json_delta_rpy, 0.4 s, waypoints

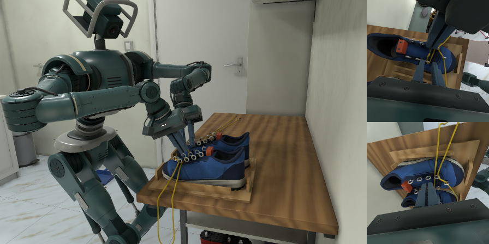R 460 -190 126, 36 33 -87, -90 -12 -41, 4. L 453 -132 120, 31 -48 -82, -95 -13 -28, 18. Base. Camera 795 -931 435, -39 88 -27, 92 40 -3

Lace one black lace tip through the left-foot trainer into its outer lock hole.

{"right": {"position": {"x": 1.4, "y": -3.9, "z": -6.6}, "rotation": {"roll": 13.8, "pitch": -3.9, "yaw": 6.1}, "grip": 0.00}, "left": {"position": {"x": -0.3, "y": -12.7, "z": 4.2}, "rotation": {"roll": 8.9, "pitch": 5.4, "yaw": 5.1}}, "base": {"forward": 0.0, "left": 0.1, "turn_left": 0.0}}
